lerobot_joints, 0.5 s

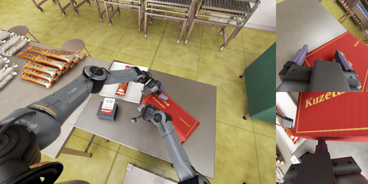R joints 43 -12 -71 54 -39 -42 116, 466 239 886, 25 40 -88, 0 -91 -41, 0. L joints 62 31 -101 44 -14 38 83, 661 207 898, 34 -71 -61, -68 -64 36, 94. Torso joints 552. Base. Head 43 60. Camera 209 46 1669, 37 35 -86, 68 -73 0
{"right_j1.pos": 43.4, "right_j2.pos": -11.9, "right_j3.pos": -71.1, "right_j4.pos": 54.4, "right_j5.pos": -39.4, "right_j6.pos": -42.2, "right_j7.pos": 116.0, "right_grip.pos": 0, "left_j1.pos": 62.2, "left_j2.pos": 31.2, "left_j3.pos": -101.3, "left_j4.pos": 43.5, "left_j5.pos": -14.3, "left_j6.pos": 37.9, "left_j7.pos": 83.0, "left_grip.pos": 100, "t1.pos": 552.0, "forward.pos": 0.0, "left.pos": 0.0, "turn_left.pos": 0.0, "pan.pos": 43.0, "tilt.pos": 59.5}

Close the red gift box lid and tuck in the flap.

{"right_j1.pos": 45.1, "right_j2.pos": -12.5, "right_j3.pos": -69.1, "right_j4.pos": 52.3, "right_j5.pos": -40.6, "right_j6.pos": -41.7, "right_j7.pos": 115.2, "right_grip.pos": 5, "left_j1.pos": 62.3, "left_j2.pos": 31.5, "left_j3.pos": -101.0, "left_j4.pos": 44.2, "left_j5.pos": -15.2, "left_j6.pos": 37.4, "left_j7.pos": 83.9, "left_grip.pos": 100, "t1.pos": 552.0, "forward.pos": 0.2, "left.pos": 0.0, "turn_left.pos": 0.0, "pan.pos": 42.9, "tilt.pos": 59.5}
